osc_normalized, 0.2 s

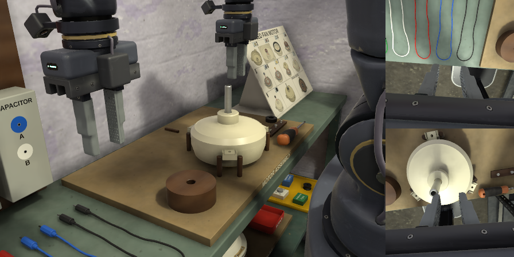R 430 -149 228, 1 1 -100, -7 -100 -1, 29. L 394 299 230, 0 0 -100, 0 -100 0, 34. Base. Camera 60 577 405, 53 -77 -37, -83 -56 -3

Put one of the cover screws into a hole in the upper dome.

[-0.049, -0.221, -0.092, 0.002, -0.001, -0.165, 0.60, 0.000, 0.000, 0.000, 0.000, 0.000, 0.000, 0.39, 0.000, 0.000, 0.000]
